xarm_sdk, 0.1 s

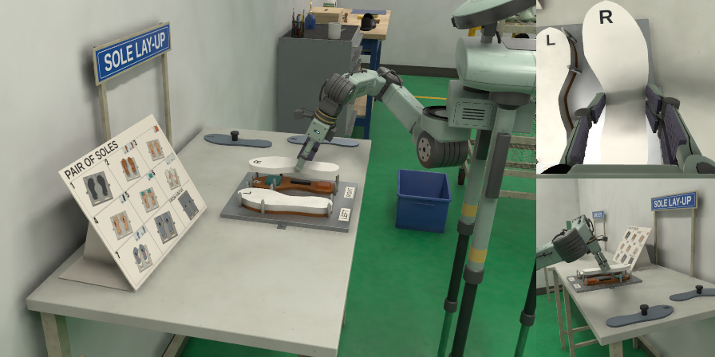R 616 40 97, 39 -2 -92, -6 -100 0, 60. Base. Camera 353 1550 712, 22 -89 -40, -97 -24 1
arm.set_servo_cartesian([616.4, 40.1, 96.9, -179.9, -23.1, -3.4])
arm.set_gripper_position(423)
base.move(0.0, 0.0, 0.0)

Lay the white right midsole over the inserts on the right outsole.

arm.set_servo_cartesian([616.8, 39.8, 92.9, -180.0, -23.2, -3.5])
arm.set_gripper_position(349)
base.move(0.0, 0.1, 0.0)
